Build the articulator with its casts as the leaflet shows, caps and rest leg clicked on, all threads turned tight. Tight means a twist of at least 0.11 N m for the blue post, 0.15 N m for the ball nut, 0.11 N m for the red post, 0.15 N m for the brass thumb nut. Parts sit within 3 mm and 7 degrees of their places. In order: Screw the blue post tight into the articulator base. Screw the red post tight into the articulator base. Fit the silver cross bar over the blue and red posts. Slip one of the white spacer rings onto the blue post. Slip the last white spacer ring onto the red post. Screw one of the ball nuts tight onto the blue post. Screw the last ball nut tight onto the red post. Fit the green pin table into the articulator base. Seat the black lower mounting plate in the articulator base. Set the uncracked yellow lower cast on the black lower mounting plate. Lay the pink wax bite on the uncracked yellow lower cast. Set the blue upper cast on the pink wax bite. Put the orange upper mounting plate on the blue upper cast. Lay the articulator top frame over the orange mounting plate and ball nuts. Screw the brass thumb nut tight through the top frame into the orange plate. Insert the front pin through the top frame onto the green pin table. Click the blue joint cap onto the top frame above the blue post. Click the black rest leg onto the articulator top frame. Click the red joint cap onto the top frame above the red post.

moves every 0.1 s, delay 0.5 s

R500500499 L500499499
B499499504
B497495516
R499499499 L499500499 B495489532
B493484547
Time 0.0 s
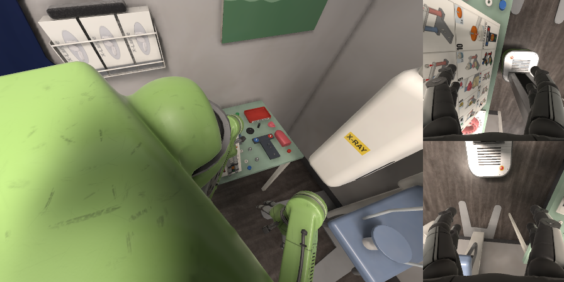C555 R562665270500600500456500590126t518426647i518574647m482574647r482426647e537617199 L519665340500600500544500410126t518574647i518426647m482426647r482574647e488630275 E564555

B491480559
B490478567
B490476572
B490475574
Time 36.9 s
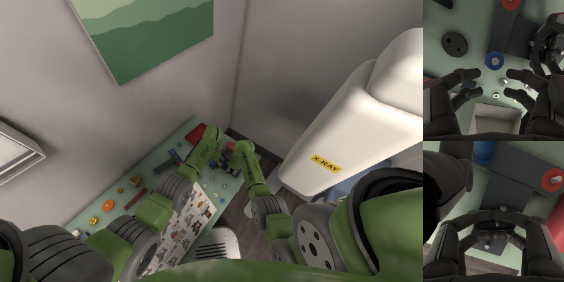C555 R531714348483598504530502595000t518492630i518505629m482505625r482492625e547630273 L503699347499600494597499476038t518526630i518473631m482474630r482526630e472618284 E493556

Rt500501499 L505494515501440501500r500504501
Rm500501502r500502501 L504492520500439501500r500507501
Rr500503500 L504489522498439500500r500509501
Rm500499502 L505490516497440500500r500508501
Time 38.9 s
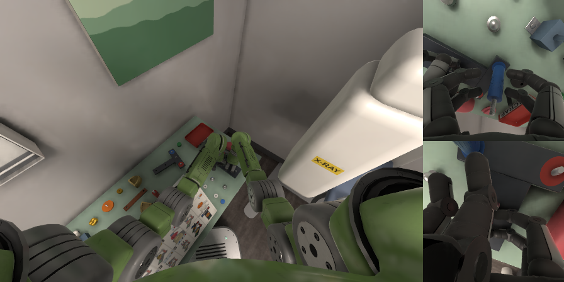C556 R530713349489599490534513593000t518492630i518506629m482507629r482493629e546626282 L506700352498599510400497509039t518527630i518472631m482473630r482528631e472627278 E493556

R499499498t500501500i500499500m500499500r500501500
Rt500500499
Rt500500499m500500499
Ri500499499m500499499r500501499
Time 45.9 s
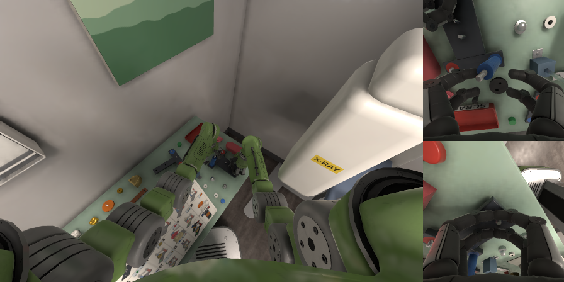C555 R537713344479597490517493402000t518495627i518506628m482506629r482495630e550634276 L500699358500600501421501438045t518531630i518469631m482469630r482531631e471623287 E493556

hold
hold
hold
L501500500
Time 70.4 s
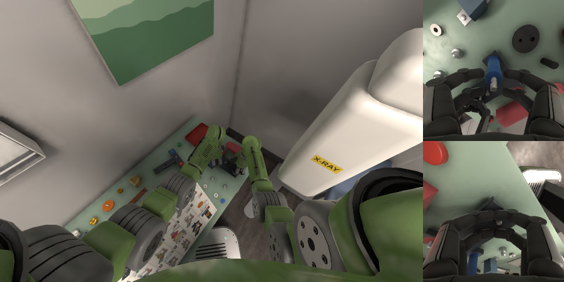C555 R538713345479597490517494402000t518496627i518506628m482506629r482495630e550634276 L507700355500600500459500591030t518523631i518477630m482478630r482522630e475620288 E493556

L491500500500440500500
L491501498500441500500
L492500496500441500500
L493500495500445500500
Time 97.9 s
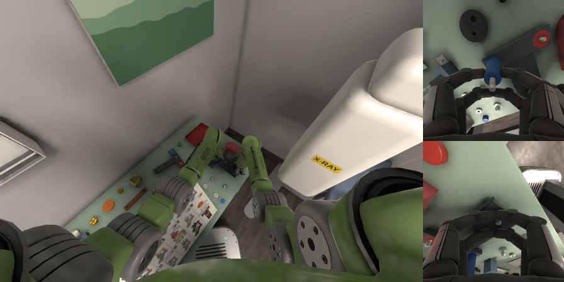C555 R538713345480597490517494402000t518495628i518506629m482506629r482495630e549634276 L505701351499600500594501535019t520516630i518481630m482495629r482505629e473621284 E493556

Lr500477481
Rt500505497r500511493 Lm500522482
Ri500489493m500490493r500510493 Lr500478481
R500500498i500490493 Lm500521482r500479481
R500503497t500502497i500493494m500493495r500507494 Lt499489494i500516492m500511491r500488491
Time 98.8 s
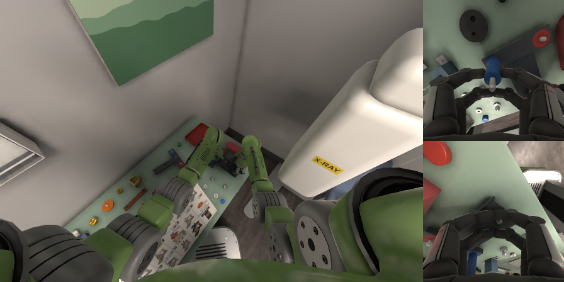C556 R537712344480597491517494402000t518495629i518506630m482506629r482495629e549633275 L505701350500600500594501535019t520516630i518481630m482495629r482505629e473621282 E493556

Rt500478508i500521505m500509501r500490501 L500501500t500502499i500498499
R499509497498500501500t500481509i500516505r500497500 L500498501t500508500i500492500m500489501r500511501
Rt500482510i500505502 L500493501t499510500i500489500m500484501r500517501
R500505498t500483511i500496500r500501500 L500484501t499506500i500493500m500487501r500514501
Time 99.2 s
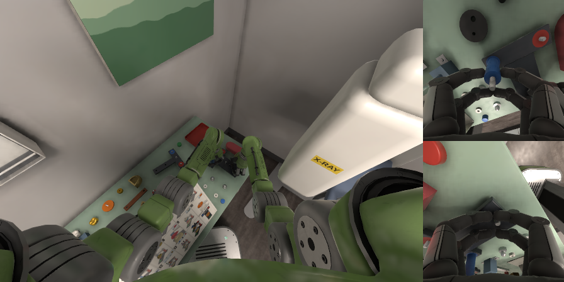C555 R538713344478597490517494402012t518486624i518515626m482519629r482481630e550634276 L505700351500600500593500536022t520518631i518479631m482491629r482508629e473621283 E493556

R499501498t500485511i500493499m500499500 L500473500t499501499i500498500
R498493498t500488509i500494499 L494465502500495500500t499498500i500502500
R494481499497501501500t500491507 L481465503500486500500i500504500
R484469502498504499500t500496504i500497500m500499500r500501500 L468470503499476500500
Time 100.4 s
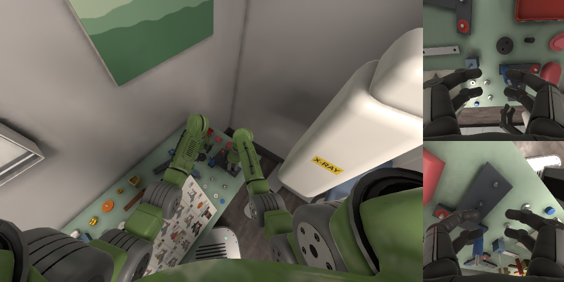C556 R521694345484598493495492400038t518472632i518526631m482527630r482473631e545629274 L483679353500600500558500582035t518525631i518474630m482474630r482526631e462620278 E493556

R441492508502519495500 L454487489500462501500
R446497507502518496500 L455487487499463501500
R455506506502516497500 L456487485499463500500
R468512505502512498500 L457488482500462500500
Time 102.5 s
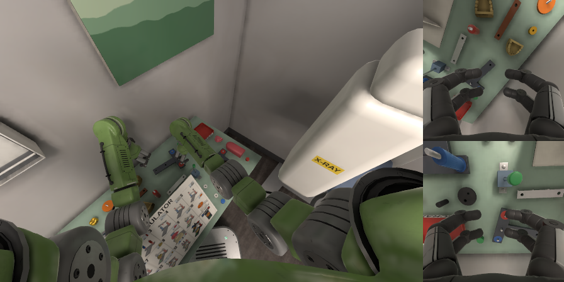C556 R470687354500600501437501422037t518474631i518526631m482527630r482473631e516614292 L415664333500600500401500514035t518525631i518474630m482474630r482526631e442624264 E493556

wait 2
B499500503
B497498512
B493496527
B490494543
B487493556
B484491565
B483490571
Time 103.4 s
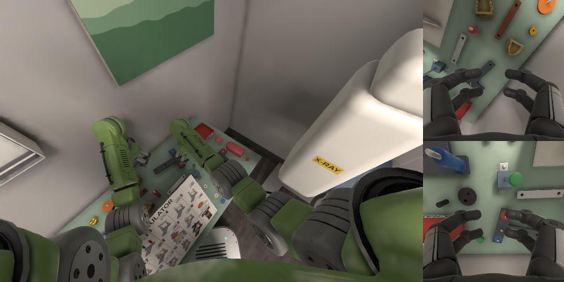C556 R470688354500600501437501422037t518474631i518526631m482527630r482473631e516614292 L415664333500600500401500514035t518525631i518474630m482474630r482526631e441624263 E493556

B482490574
B483490574
B483490570
R502500500 B485491562
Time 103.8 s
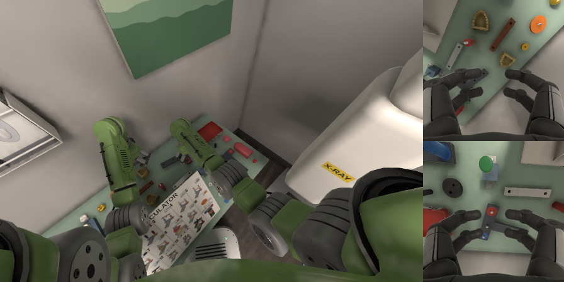C556 R470687354500600501437501422037t518474631i518526631m482527630r482473631e515614291 L415664332500600500401500514035t518525631i518474630m482474630r482526631e441624260 E493556

B488493551
B491495539
B495497524
hold
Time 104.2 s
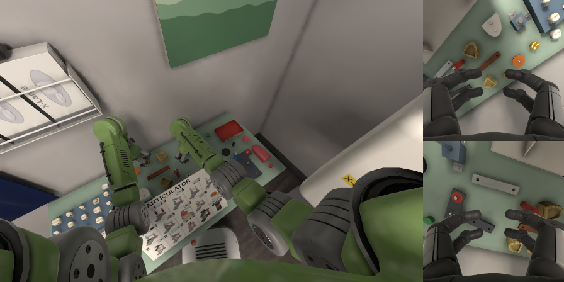C556 R470687354501600501437501422037t518474631i518526631m482527630r482473631e516614292 L415664333500600500401500514035t518525631i518474630m482474630r482526631e441624262 E493556

hold
hold
R501499499
hold
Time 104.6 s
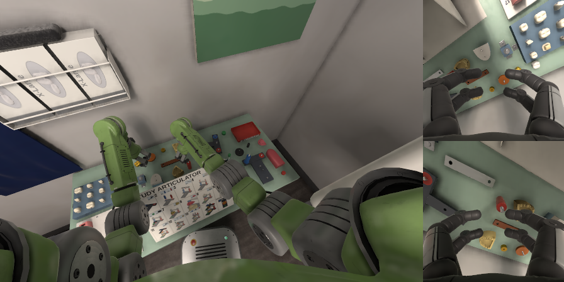C555 R470687355501600501437501422037t518474631i518526631m482527630r482473631e516614293 L415664333500600500401500514035t518525631i518474630m482474630r482526631e441624264 E493556

hold
hold
hold
hold
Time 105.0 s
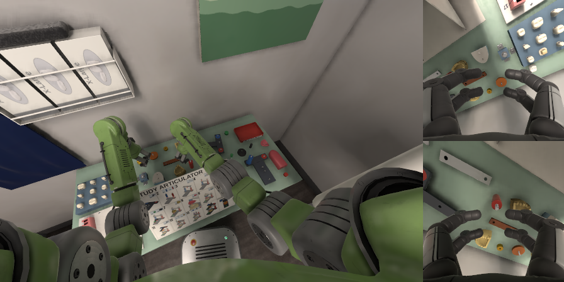C556 R470688354501600501437501422037t518474631i518526631m482527630r482473631e517614292 L415664333500600500401500514035t518525631i518474630m482474630r482526631e442624263 E493556

R499500500500503500500
R497501500499505500500
R496502499499506501500
R497503499500506501500
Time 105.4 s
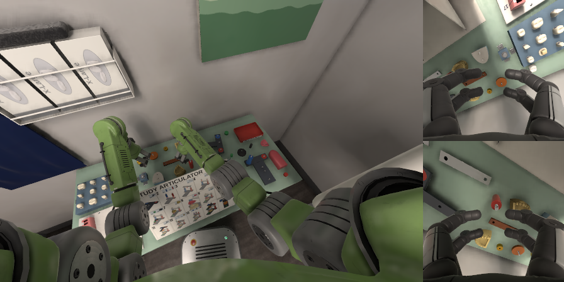C556 R470687354500600501437501422037t518474631i518526631m482527630r482473631e516614293 L415664333500600500401500514035t518525631i518474630m482474630r482526631e441624264 E493556

R499503499
R501501499500501500500
hold
hold
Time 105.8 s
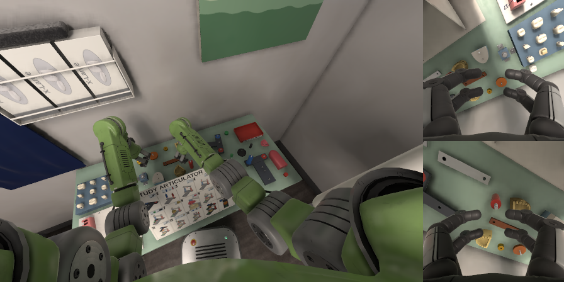C556 R469688354501600500434500425037t518474631i518526631m482527630r482473631e515613293 L415664333500600500401500514035t518525631i518474630m482474630r482526631e441624263 E493556

hold
hold
hold
R501503498
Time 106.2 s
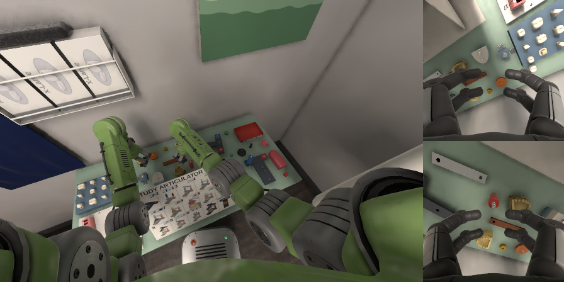C556 R468689354500600500430500428037t518474631i518526631m482527630r482473631e515613294 L415664333500600500401500514035t518525631i518474630m482474630r482526631e442624264 E493556

R502509498
R502519498
R502525499
R502526499
R501523499 L501499499
R501517499
R501510499
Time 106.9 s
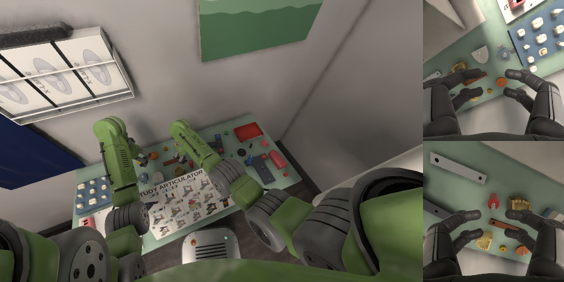C556 R469692354500600500430500428037t518474631i518526631m482527630r482473631e515614294 L415664333500600500401500514035t518525631i518474630m482474630r482526631e442624264 E493556

R501504499
hold
hold
hold
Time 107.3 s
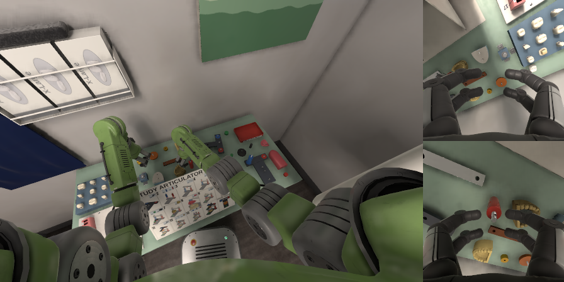C556 R469703354500600500430500428037t518474631i518526631m482527630r482473631e513614296 L415664333500600500401500514035t518525631i518474630m482474630r482526631e442624263 E493556

Rt500504500i500495500m500495500r500506500
Rt500510500i500489500m500489500r500511500
Rt500510500i500488500m500488500r500512500
Rt500509500i500495500m500495500r500505500
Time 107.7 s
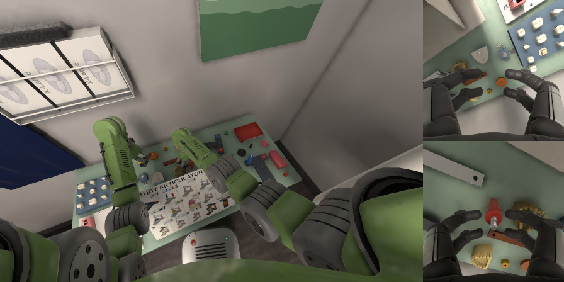C556 R469705354500600500430500428037t518474631i518526631m482527630r482473631e513614297 L415664333500600500401500514035t518525631i518474630m482474630r482526631e442624264 E493556

Rt500494500i500500499m500495500r500504500
Rt500498498i500493496m500496498r500504498
Rt500502496i500487493m500491495r500509495
Rt500508495i500485492m500489493r500512492
R502495499i500488494r500509494
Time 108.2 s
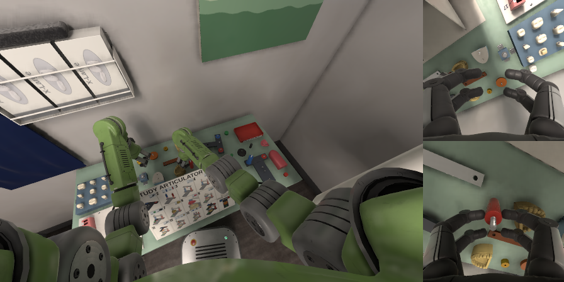C556 R469705354500600500430500428021t518482631i518519631m482517630r482484631e513614297 L415664333500600500401500514035t518525631i518474630m482474630r482526631e442624264 E493556

R503489499t500511496i500485494m500492497r500508497
R511484503500498500500
R525481508500495500500t500511496i500484493
R541480513500491500500i500483491r500507497
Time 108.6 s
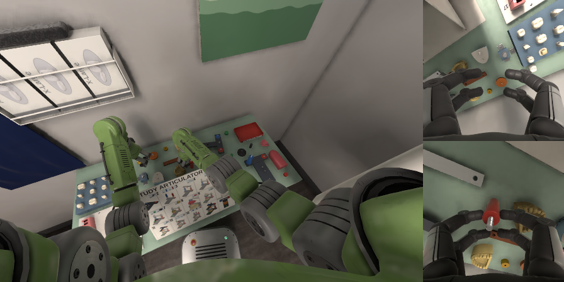C556 R469705354500600500430500428020t518479630i518515629m482510627r482490628e513614297 L415664333500600500401500514035t518525631i518474630m482474630r482526631e442624264 E493556

R553481518500489500500
R559481520500487500500t500509496i500484492m500495498r500505498
R561481520500486500500t500508496i500486493m500496498r500504498
R561481518500486500500t500507497i500487494m500497499r500503499
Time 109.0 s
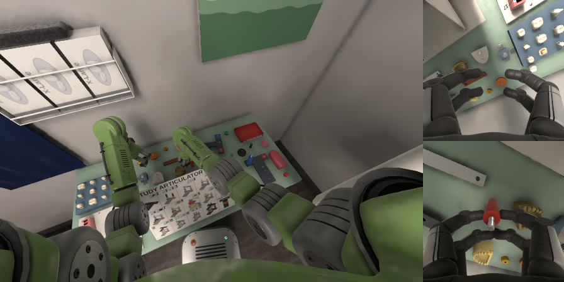C556 R472700355500600500432500427019t519481630i518516631m482507627r482494626e517616295 L415664333500600500401500514035t518525631i518474630m482474630r482526631e442624264 E493556

R562481515500487499500t500506497i500488494m500498499r500501499
R563481511500487499500i500489495m500499500r500501500
R563482508500486499500t500505498i500490495r500499500
R564488506500486499500i500491495m500501500
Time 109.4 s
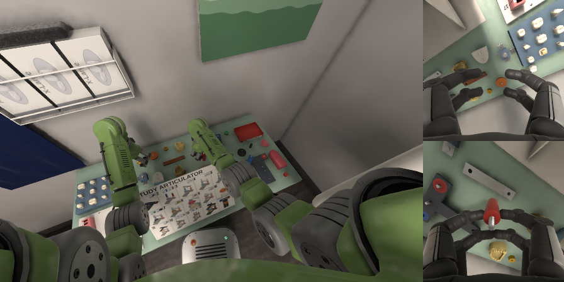C556 R493693363499600500445500416019t519481631i518516631m482507627r482494627e529618294 L415664333500600500401500514035t518525631i518474630m482474630r482526631e441624264 E493556

R565497503500486499500
R565505499500487500500
R565509496500487499500t500507497i500489495m500498499r500502499
R565510494500486499500t500508496i500488493m500496498r500504498
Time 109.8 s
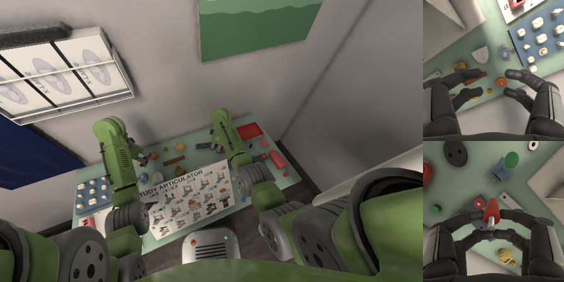C556 R519685369499600500463500407019t519480631i518516631m482507628r482494628e540619293 L415664333500600500401500514035t518525631i518474630m482474630r482526631e441624263 E493556

R564512492500486499500i500487493
R559514491500487499500
R550516492500489499500i500488494m500498499r500502499
R537514494501492499500
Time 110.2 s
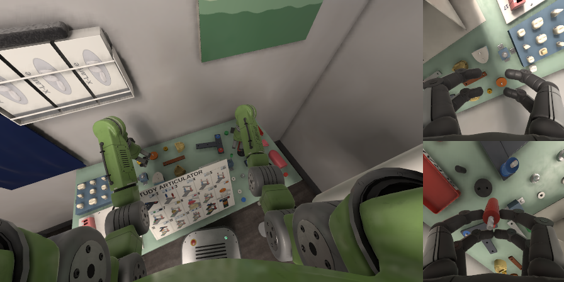C556 R546685370499600500482500402020t519480631i518515631m482508628r482493628e550621292 L415664333500600500401500514035t518525631i518474630m482474630r482526631e441624264 E493556

R522510496501495499500t500507497i500489495r500501500
R511506497500497499500t500506497m500499500
Ri500490495
Rr500501500
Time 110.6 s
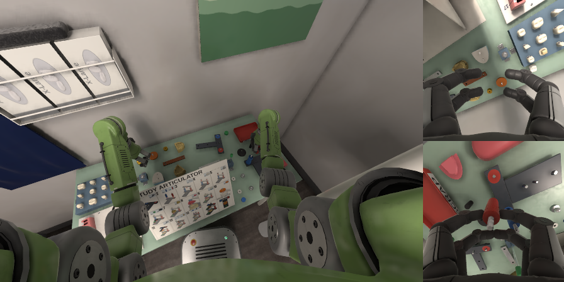C556 R572690367499600499501499400019t519480631i518515631m482507627r482494627e559623291 L415664333500600500401500514035t518525631i518474630m482474630r482526631e441624264 E493556

R499499498m500500499r500500499
Rt500505498i500491496m500501500r500499500
Ri500492496
Ri500490495m500499500r500501500
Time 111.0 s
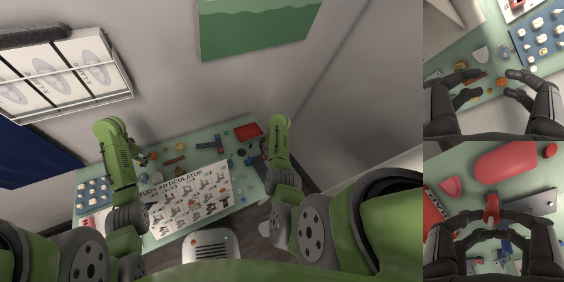C556 R581695366500600500508500400019t519480631i518515631m482507628r482494628e561624292 L415664333500600500401500514035t518525631i518474630m482474630r482526631e441624264 E493556

Rt500508497i500489494m500497499r500503499
Rt500508496i500488493m500496498r500504498
hold
Rt500507496i500489494m500498499r500501499
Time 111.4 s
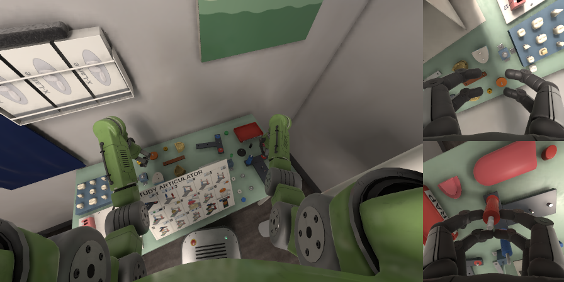C556 R581695365500600500508500400020t519480631i518515631m482508628r482493628e561624291 L415664333500600500401500514035t518525631i518474630m482474630r482526631e441624264 E493556

Rt500506497i500490495m500499500
hold
R499499499i500491495m500500499r500501500
Rt499505497m500500499
R499499499r500501500
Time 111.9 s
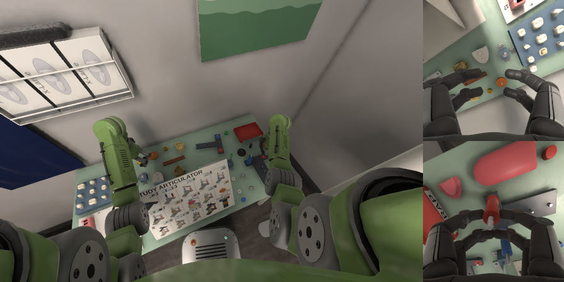C556 R581695365500600500508500400019t519480631i518515631m482507627r482494627e561624291 L415664333500600500401500514035t518525631i518474630m482474630r482526631e441624264 E493556

Rt500506497i501490495m500499500
Rt500508496i501488493m500497498r500503498
R499499499501500500500t500509496i500487493m500495498r500504498
R499500498503500501500
R499501498504500502500t500508496m500497498
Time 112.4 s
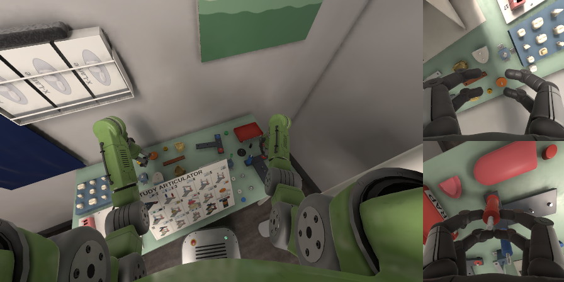C556 R581695365500600500508500400020t518479631i518515631m482508627r482493628e561624291 L415664333500600500401500514035t518525631i518474630m482474630r482526631e441624264 E493556

R500502498i500488494m500497499r500503499
R500504498t500507497i500489494m500498499r500502499
R500505499t500506497m500499499r500501499
R500505499i500490495
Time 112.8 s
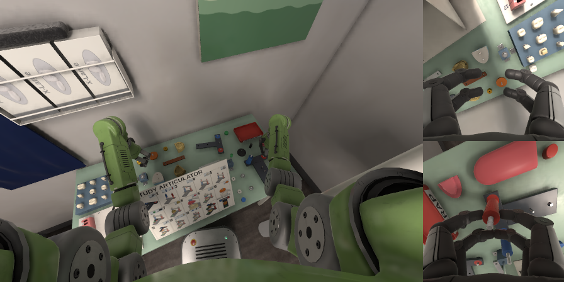C556 R580695365500600501508501400019t518480631i518515631m482507627r482494627e561624290 L415664333500600500401500514035t518525631i518474630m482474630r482526631e441624263 E493556

R500505499t500506498m500499500r500500499
R500506498t500507497r500501499
R500497498t500509496i500487494m500495498r500505498
Ri500486493m500495497r500505497
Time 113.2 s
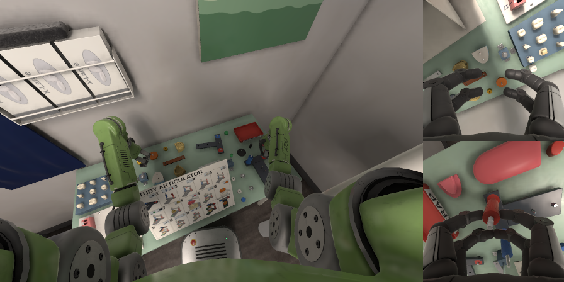C556 R580697365498600503508504400019t518480631i518515631m482507627r482494628e561625289 L415664333500600500401500514035t518525631i518474630m482474630r482526631e441624264 E493556

R500498500
Rt501509496
hold
hold
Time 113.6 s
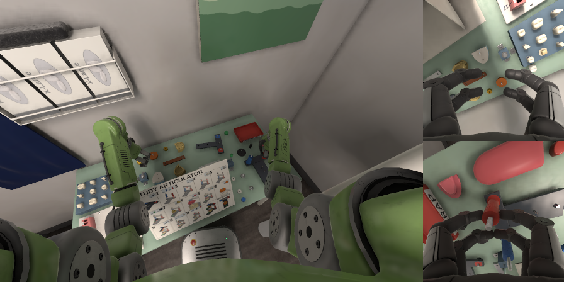C556 R581697366499600504508504400019t518480631i518515631m482507628r482494627e561625290 L415664333500600500401500514035t518525631i518474630m482474630r482526631e441624264 E493556

R500495498
R500493498t500507497i500487494m500497499r500503499
R500493499i500488494m500498499r500502499
R500494500i500489494
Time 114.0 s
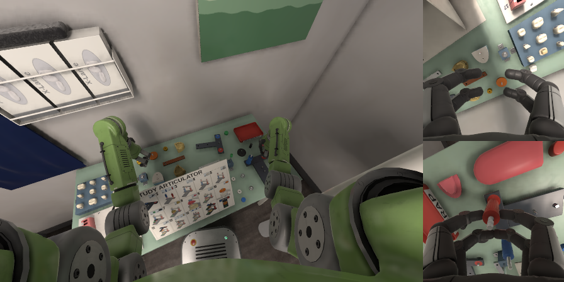C556 R580697365498600503508503400019t519480631i518515631m482506627r482494627e561625289 L415664333500600500401500514035t518525631i518474630m482474630r482526631e441624263 E493556

R500495500t499506497m500499499r500501499
Ri500490495m500500499
Rt500505498i500491495r500501500
hold
